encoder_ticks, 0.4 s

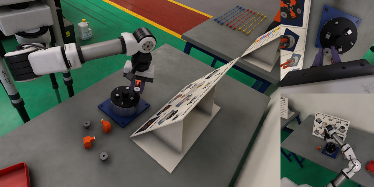R joints 29 115 -81 91 -65 98 121, 715 183 943, 0 0 -100, -82 -58 0, 26. Torso joints 466. Base. Camera 1065 -232 1467, -44 55 -71, 70 70 12
2380,3353,1130,3084,1310,3162,3421,26,466,0,0,2048

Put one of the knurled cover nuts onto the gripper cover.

2381,3366,1116,3085,1320,3149,3900,41,466,0,0,2048
